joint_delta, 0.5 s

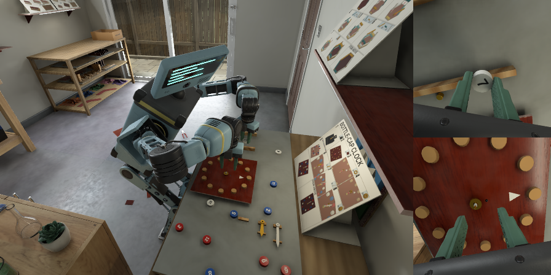R joints 155 48 -111 121 -69 84 158, 427 -212 948, 0 -2 -100, 100 0 0, 46. L joints 130 19 -87 98 98 -95 142, 480 36 922, 0 1 -100, 88 -47 -1, 29. Torso joints 327. Base. Camera 513 -904 1606, -21 78 -59, 97 24 -3

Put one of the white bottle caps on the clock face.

R458503490253478551233500 L526333528502534499561495 T499 B500500500
